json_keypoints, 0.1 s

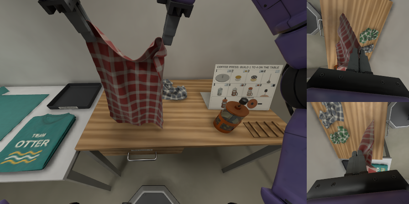R 473 -40 1321, 25 15 -96, -97 -3 -26, 2. L 463 177 1334, 37 -8 -93, 93 4 37, 6. Base. Head 0 45. Camera 131 0 1404, 71 0 -71, 0 -100 0
{"right": {"points": [443.4, -57.4, 1436.2, 483.7, -39.4, 1324.1, 462.6, -40.2, 1318.5]}, "left": {"points": [419.0, 186.2, 1445.2, 475.7, 177.4, 1338.9, 451.2, 176.4, 1329.3]}, "base": [0.0, 0.0, 0.000], "head": [0.001, 0.787]}

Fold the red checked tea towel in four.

{"right": {"points": [444.0, -58.1, 1435.4, 484.3, -40.0, 1323.3, 463.6, -40.7, 1317.8]}, "left": {"points": [419.6, 185.0, 1445.0, 473.2, 176.8, 1337.5, 454.6, 176.1, 1330.1]}, "head": [0.003, 0.786]}
